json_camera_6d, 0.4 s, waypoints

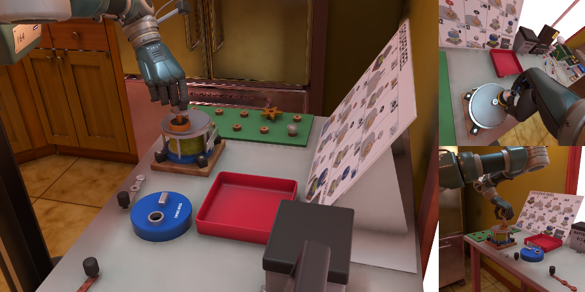R -85 -78 929, 14 82 55, 47 43 -77, 6, tips 18 32 107, 18 60 108, 6 45 62, -10 42 56, -22 41 51. Base. Camera 554, -6 -85 -52
{"arm": {"position": [-0.085, -0.078, 0.929], "rotation": [0.871, -0.367, 0.327, 0.471, 0.431, -0.770], "gripper": 0.006, "thumb": [0.018, 0.032, 0.107], "index": [0.018, 0.060, 0.108], "middle": [0.006, 0.045, 0.062], "ring": [-0.010, 0.042, 0.056], "little": [-0.022, 0.041, 0.051]}, "base": [0.000, 0.000, 0.000]}

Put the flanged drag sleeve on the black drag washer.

{"arm": {"position": [-0.085, -0.069, 0.935], "rotation": [0.871, -0.367, 0.326, 0.470, 0.431, -0.771], "gripper": 0.000, "thumb": [0.018, 0.037, 0.103], "index": [0.020, 0.052, 0.104], "middle": [0.007, 0.045, 0.062], "ring": [-0.010, 0.042, 0.057], "little": [-0.021, 0.041, 0.050]}, "base": [0.000, 0.000, 0.000]}
